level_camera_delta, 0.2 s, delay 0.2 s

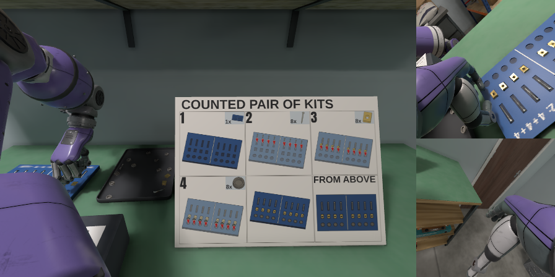R 424 130 -230, 12 98 12, 69 -18 70, 96, tips 15 -12 123, 21 106 124, 4 106 125, -13 107 122. L -357 336 436, 2 100 7, 18 -7 98, 13, tips 18 -27 106, 18 -67 108, 7 -43 74, -10 -40 66. Base. Head 45 27. Camera 369, 0 45 89, 100 0 0

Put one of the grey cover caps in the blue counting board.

R500500500t500500500i500500500m500500500r500500500 L527489522498572502501t500500500m500500500r500500500 B500500500
